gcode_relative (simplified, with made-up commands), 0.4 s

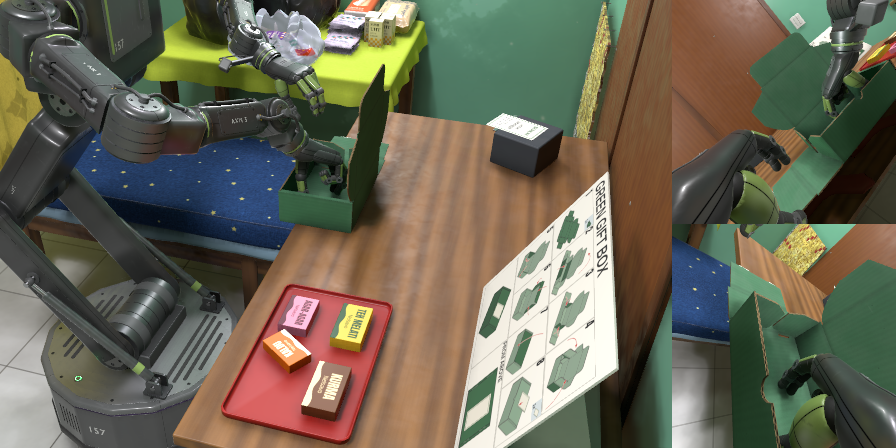R 507 -36 818, 12 -8 -99, 63 78 1, 54, tips 15 13 125, 23 82 125, 7 82 125, -10 40 66, -21 39 59. L 406 183 882, 48 -16 -86, -79 34 -51, 54, tips 15 -12 125, 24 -82 125, 6 -82 125, -10 -40 66, -21 -40 59. Base. Camera 872 -1246 1615, -22 79 -57, 96 28 2

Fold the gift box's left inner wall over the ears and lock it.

T1 G91 G1 X0.0 Y0.0 Z0.0 A0.0 B0.0 C0.0 S63.1
T1 M100 (thumb) -0.2 -1.4 -0.1
T2 G91 G1 X-11.6 Y2.0 Z-28.4 A-3.8 B-11.6 C12.0 S54.2
